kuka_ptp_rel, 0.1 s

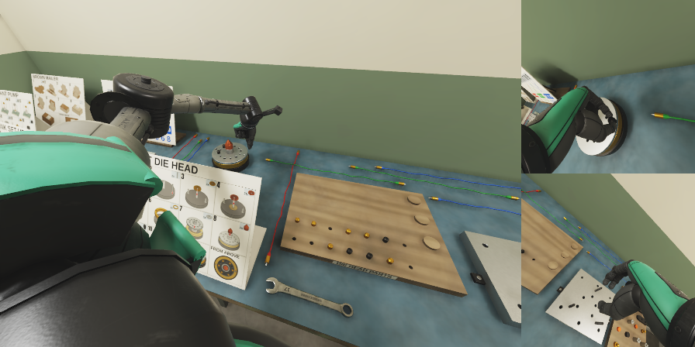R joints 71 47 -41 76 74 -81 -12, 601 -301 307, 1 0 -100, 87 50 1, 31, tips 15 23 124, 24 70 125, 6 70 125, -10 40 66, -21 39 60. L joints 96 62 -118 65 63 -59 83, 543 581 107, -1 0 -100, -43 -90 0, 2, tips 15 -34 124, 16 -58 125, 7 -45 62, -10 -43 56, -22 -42 51. Torso joints 371. Base. Head 43 40. Camera 72 58 557, 54 52 -66, 69 -73 -2

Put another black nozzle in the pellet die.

L: PTP_REL {A1 -1.93, A2 -1.10, A3 1.18, A4 -5.59, A5 2.25, A6 1.63, A7 -3.22}
L: GRIP(0.0)
